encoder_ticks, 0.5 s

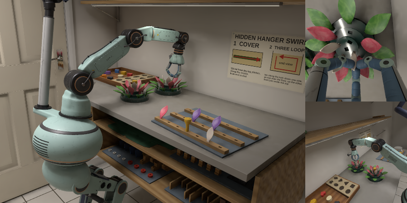R joints 20 41 46 6 89 40, 567 -190 99, -10 8 -99, 50 -86 -12, 4, tips 0 -12 132, 7 4 132, -8 5 132. Torso joints 167. Base. Camera -883 -1067 499, 77 55 -32, 59 -81 2
2274,2513,2577,2117,3062,2498,4,0,-12,132,7,4,132,-8,5,132,167,0,0,2048

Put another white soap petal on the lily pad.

2274,2514,2592,2118,3045,2496,0,0,-8,130,6,0,130,-8,1,131,167,0,0,2048
